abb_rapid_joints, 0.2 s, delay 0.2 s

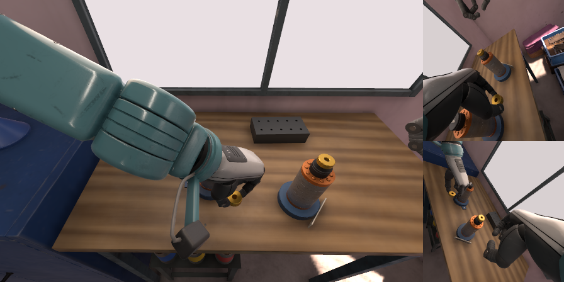R joints 155 92 -97 141 111 -85 26, 333 -284 1075, 0 0 -100, 87 50 0, 5, tips 18 33 106, 18 62 107, 6 44 74. L joints 133 20 -106 134 73 -46 66, 347 -38 961, 0 0 -100, -50 87 0, 11, tips 16 -28 124, 15 -65 125, 6 -44 66. Torso joints 213. Base. Head 1 46. Camera 189 1 1267, 69 1 -72, 2 -100 0
T_ROB_R: MoveAbsJ [155.4,91.9,-96.8,141.3,111.1,-85.0,25.8], vmax, fine, tool0;
T_ROB_R: g_MoveTo 4.8;
T_ROB_R: Set_thumb [18.1,32.8,106.1];
T_ROB_R: Set_index [18.4,61.6,107.5];
T_ROB_R: Set_middle [5.9,43.5,73.9];
T_ROB_L: MoveAbsJ [133.3,20.1,-106.1,133.6,72.6,-46.1,66.3], vmax, fine, tool0;
T_ROB_L: g_MoveTo 10.8;
T_ROB_L: Set_thumb [15.5,-28.4,123.6];
T_ROB_L: Set_index [15.2,-64.7,124.9];
T_ROB_L: Set_middle [6.3,-43.8,66.2];
Set_torso [213.0];
Set_base [0.0,0.0,0.0];
Set_head [1.0,46.1];

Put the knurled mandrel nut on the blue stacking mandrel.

T_ROB_R: MoveAbsJ [155.4,91.9,-96.8,141.2,111.2,-85.0,25.8], vmax, fine, tool0;
T_ROB_R: g_MoveTo 4.9;
T_ROB_R: Set_thumb [18.0,32.8,106.1];
T_ROB_R: Set_index [19.0,61.2,107.3];
T_ROB_R: Set_middle [5.8,43.8,74.0];
T_ROB_L: MoveAbsJ [137.9,28.2,-101.1,123.8,96.6,-48.4,40.3], vmax, fine, tool0;
T_ROB_L: g_MoveTo 0.0;
T_ROB_L: Set_thumb [16.3,-38.0,121.3];
T_ROB_L: Set_index [16.6,-55.3,122.5];
T_ROB_L: Set_middle [6.3,-43.8,63.8];
Set_base [-0.2,0.0,0.0];
